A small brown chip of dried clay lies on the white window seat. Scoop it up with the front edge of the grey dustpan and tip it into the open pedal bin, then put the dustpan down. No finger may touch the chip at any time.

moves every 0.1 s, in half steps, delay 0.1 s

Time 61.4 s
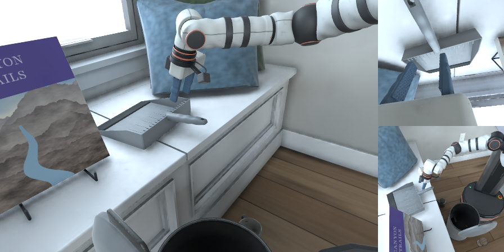C530 R486574421474595516449500414060e569523401

hold
hold
hold
hold
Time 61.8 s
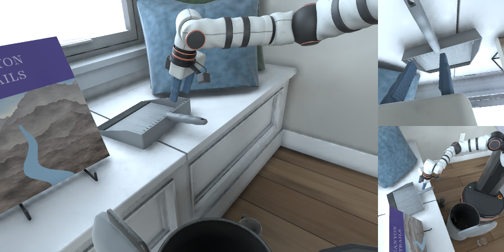C530 R486574421474595516449500414060e569523401

hold
hold
hold
hold
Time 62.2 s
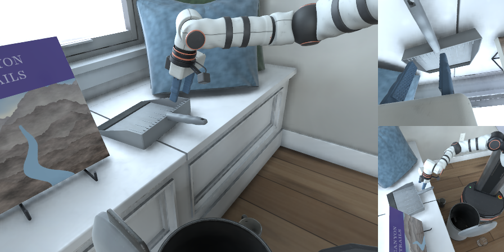C530 R486574421474595516449500414060e569523401

done
